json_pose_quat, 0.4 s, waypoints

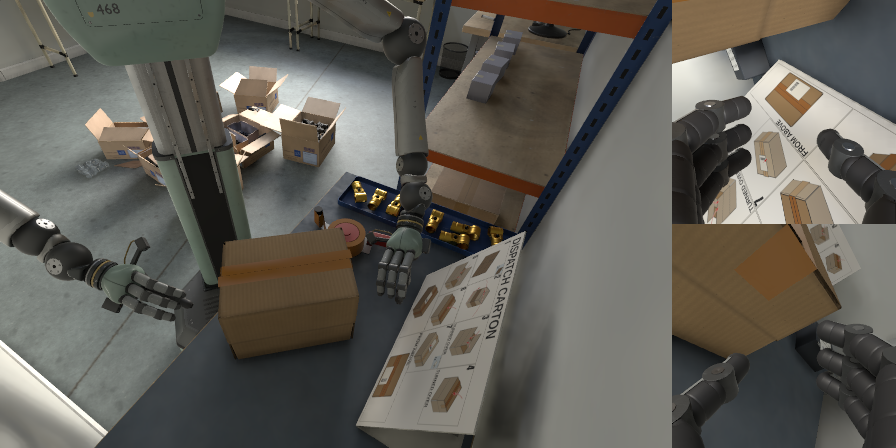R 460 -78 149, 57 79 -22, 52 -15 84, 52, tips 0 -36 145, 23 33 146, 0 33 147, -23 33 147. L 570 359 123, 72 -52 -45, -16 50 -85, 50, tips 0 35 145, 23 -33 146, 0 -33 147, -23 -33 146. Base. Camera 914 64 776, -64 27 -72, 35 94 4
{"right": {"position": [0.460, -0.078, 0.149], "rotation": [0.031, 0.428, 0.653, 0.624], "gripper": 0.052, "thumb": [0.000, -0.036, 0.145], "index": [0.023, 0.033, 0.146], "middle": [0.000, 0.033, 0.147], "ring": [-0.023, 0.033, 0.147]}, "left": {"position": [0.570, 0.359, 0.123], "rotation": [0.310, -0.261, 0.810, -0.424], "gripper": 0.050, "thumb": [0.000, 0.035, 0.145], "index": [0.023, -0.033, 0.146], "middle": [0.000, -0.033, 0.147], "ring": [-0.023, -0.033, 0.146]}, "base": [0.000, 0.000, 0.000]}

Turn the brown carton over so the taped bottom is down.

{"right": {"position": [0.442, -0.081, 0.147], "rotation": [0.267, 0.270, 0.745, 0.549], "gripper": 0.049, "thumb": [0.000, -0.035, 0.145], "index": [0.023, 0.032, 0.146], "ring": [-0.023, 0.033, 0.146]}, "left": {"position": [0.557, 0.345, 0.117], "rotation": [0.462, -0.113, 0.774, -0.419], "middle": [0.000, -0.032, 0.147], "ring": [-0.023, -0.033, 0.147]}}
